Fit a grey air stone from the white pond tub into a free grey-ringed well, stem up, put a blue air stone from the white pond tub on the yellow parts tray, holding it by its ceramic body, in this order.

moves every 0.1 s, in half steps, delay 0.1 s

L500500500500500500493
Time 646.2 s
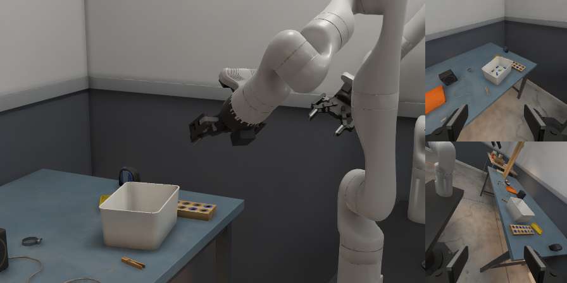C515 R583609693436552444424459550085e683510715 L500582551459559570589508546085e579507552

L494508514499496494500
L482522536499488485482
L476530553499482480500
L476532555498480479500
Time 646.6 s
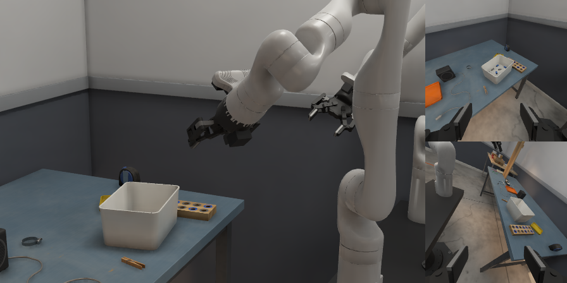C515 R583609693436552444424459550085e683510715 L498585556460562567586501551069e581507553

L477532557496478479500
L476532555496478479489
L477530552497480481500
L476530550497480481500
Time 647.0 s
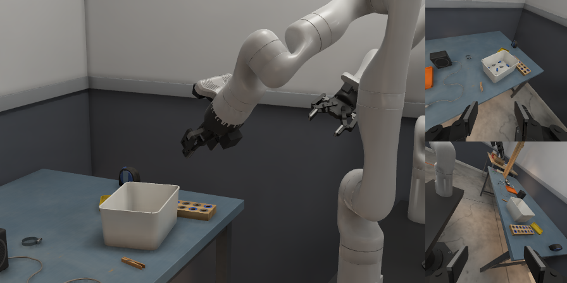C515 R583609693436552444424459550085e682510715 L492593568461570560576488563056e587507555

L477528552497478481489
L480528549496478484500
L482528543497480486500
L481526541497482486500
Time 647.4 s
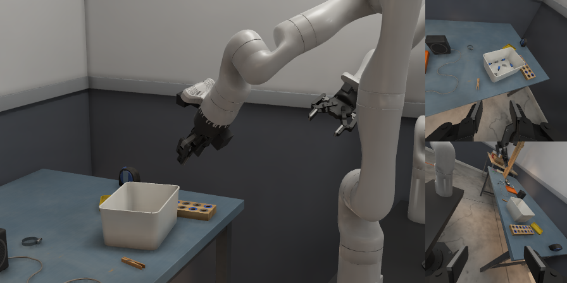C515 R583609693436552444424459550085e683510714 L487599579462576553563479574045e587507555

L480528544497482486489
L481524541496482488500
L483524538497482490500
L482522536497482490500
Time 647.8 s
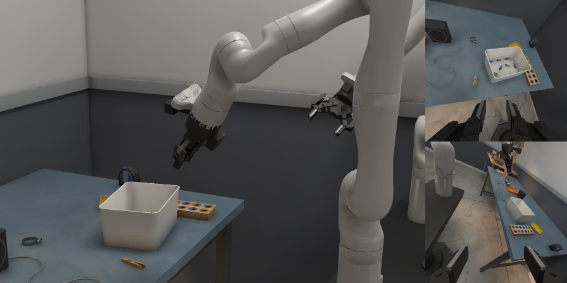C515 R583609693436552444424459550085e682510715 L483605588464581547550475583034e583507554

L483524538496484488500
L483522538497484490493
L484524535497482490500
L484522535497482490500
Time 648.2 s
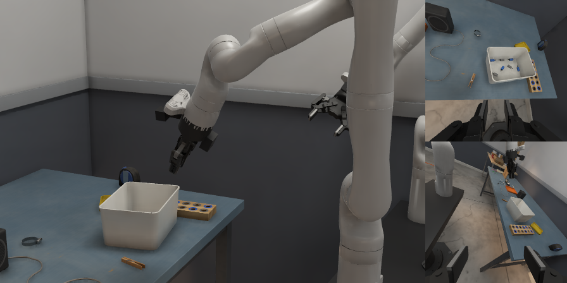C515 R583609693436552444424459550085e683510715 L479610596466585541537472589027e577507554

L482522536497484490500
L482522536498484492500
L483524538498482492500
L482524539497480490500
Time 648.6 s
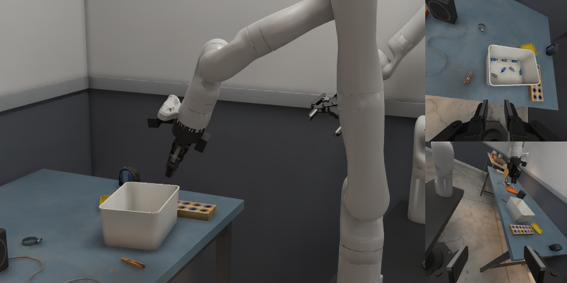C515 R583609693436552444424459550085e683510715 L475615604467588535523471593027e569508555

L482526539497480490500e462508535
L482526539496480493500e467508546
L483528540495480491500e465512550
L478532545495476489500e460516561
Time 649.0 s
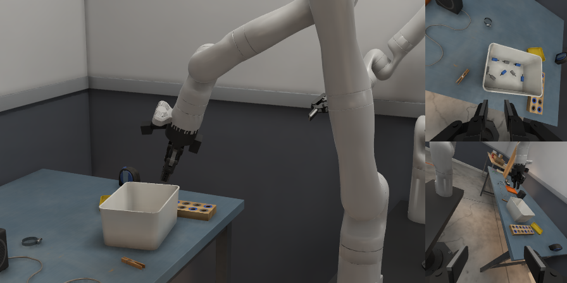C515 R583609693436552444424459550085e682510714 L471621613469591528506472596027e560510562

L475536551495474489500e461522576
L475540556495472489500e465528590
L469548563495466489500e466540614
L466554574494460488500e466560639
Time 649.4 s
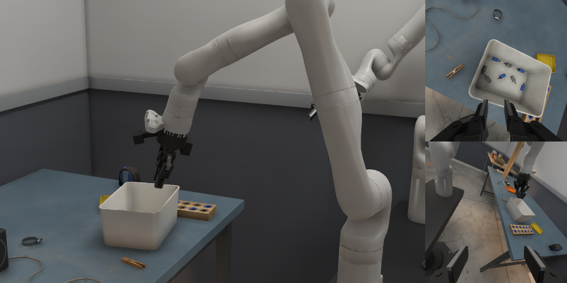C515 R583609693436552444424459550085e682510714 L465630624472594518483476596027e551515579

L461562578491458487500e469580655
L459566577490456489500e472600656
L464568570489458492500e469606633
L468566561490462494500
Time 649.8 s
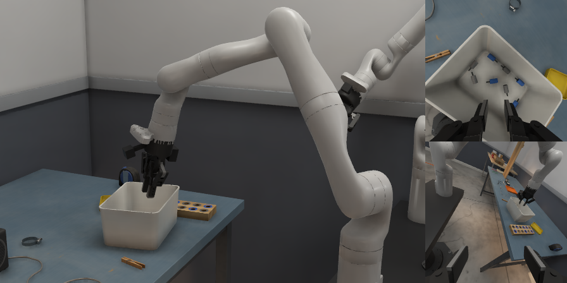C515 R583609693436552444424459550085e682510714 L456643641478597504451485586027e544532611

L474554538494474496500
L487536518496488497500e474536520
L491514505e485510501
L496506500
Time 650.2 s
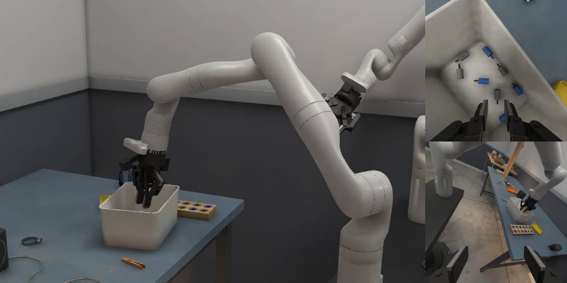C515 R583609693436552444424459550085e683510714 L452653649481598496437491577027e537548625

hold
hold
hold
hold
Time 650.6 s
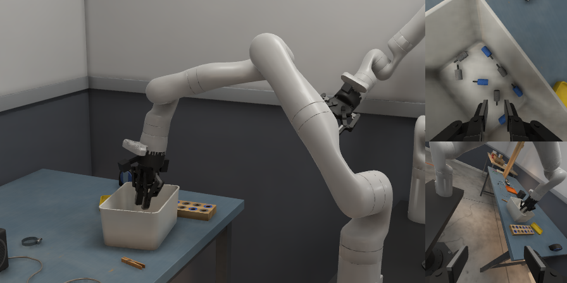C515 R583609693436552444424459550085e683510715 L452654648481598496437491577027e536548625

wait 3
L497514499
L494530501
L493546499
L491546500
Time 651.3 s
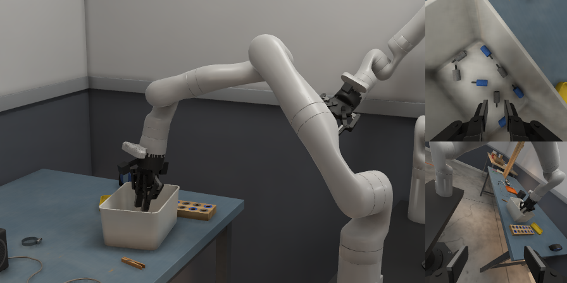C515 R583609693436552444424459550085e683510715 L451657648481598496437491577027e535550626

L491542500
L493536499
L495524498
L496518497
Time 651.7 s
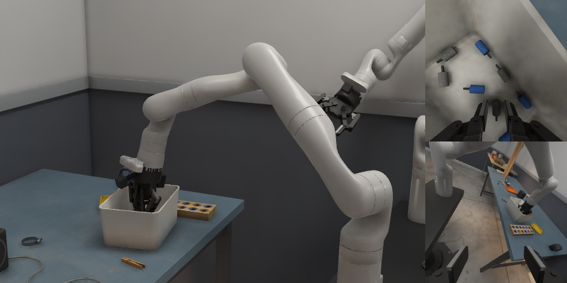C515 R583609693436552444424459550085e683510715 L449666648481598496437491577027e532554628

hold
L500504500
hold
L500500500500500500482
hold
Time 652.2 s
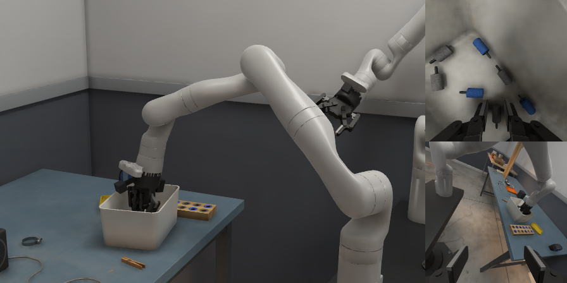C515 R583609693436552444424459550085e683510715 L449669648481598496437491577027e531556628

hold
hold
hold
hold
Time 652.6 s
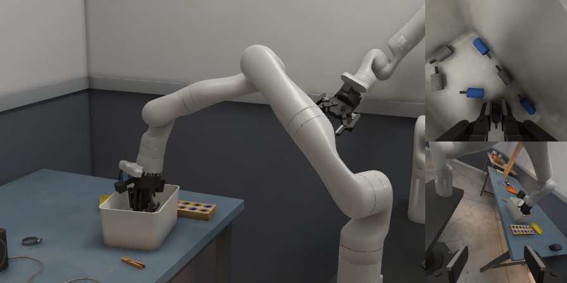C515 R583609693436552444424459550085e683510715 L449668648481598496437491577014e531556628

hold
hold
L500500500500500500490
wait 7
R474502498491510491491 L505476502504498498500
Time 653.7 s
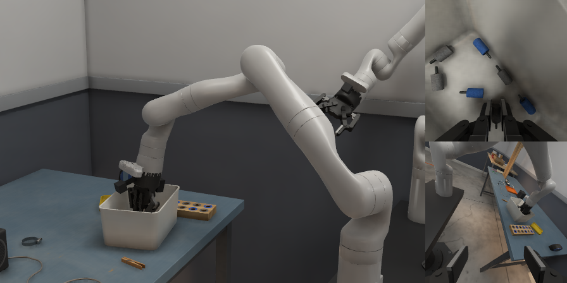C515 R583609693436552444424459550085e683510715 L449668648481598496437491577013e531556628

R449502497484520481476 L512452505507496496500
R437502496480522479500 L518436509514492493500
R436504497480524479500 L529442512519488488500
R436504497479526477463 L531440513522486486500
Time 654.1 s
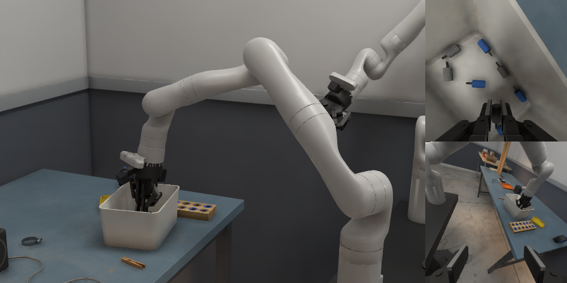C515 R573609692435553445426473562082e678510720 L451660649483599501434488574013e532549624

R436500497476526479500 L534440518522486486500
R432500494474526480500e455506530 L542446521521486485500
R511502508502498504500 L488522499491506505500
R509502509
